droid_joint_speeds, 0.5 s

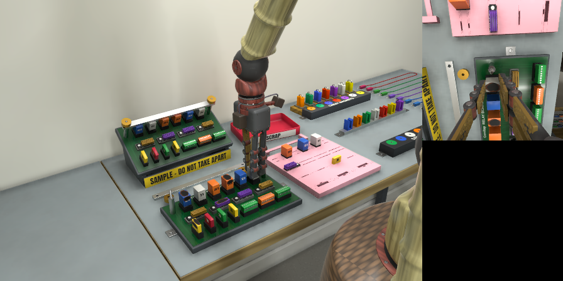R joints 1 10 38 99 -1 33 -89, 521 -11 63, -1 -1 -100, -100 3 1, 26. Torso joints 258. Base. Camera -160 514 589, 77 -45 -46, -53 -84 -6

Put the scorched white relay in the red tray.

[0.00, -0.05, -0.03, 0.02, 0.00, 0.05, 0.00, 0.87, 0.000, 0.000, 0.000, 0.000]
